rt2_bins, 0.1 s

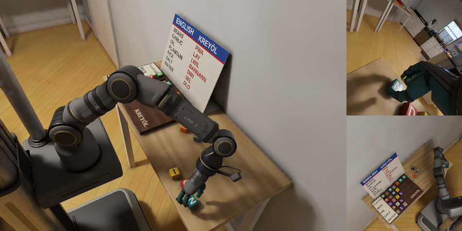R 326 -335 41, 0 0 -100, -100 -9 0, 36, tips 13 15 105, 18 63 106, 3 64 105. Base. Camera 102 -632 755, 34 64 -69, 88 -47 0

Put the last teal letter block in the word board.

0 129 128 125 128 128 127 176 128 128 128 128 128 128 128 128 128 128 128 128
